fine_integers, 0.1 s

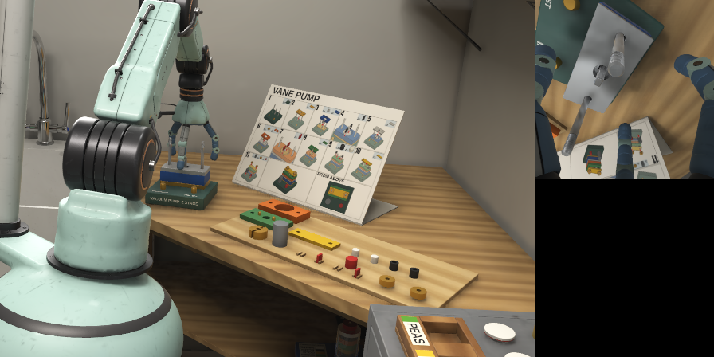R 498 346 101, 1 1 -100, 87 49 1, 124, tips 0 -82 146, 55 33 148, -56 32 148. Base. Camera -626 -762 558, 76 57 -31, 62 -78 7
49839,34610,10072,15920,27047,141,12449,0,-8217,14634,5545,3250,14833,-5552,3242,14841,0,0,0

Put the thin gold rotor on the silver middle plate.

49838,34608,10072,15921,27048,127,13521,0,-8329,14605,6186,3616,14711,-6184,3615,14727,12,3,-2
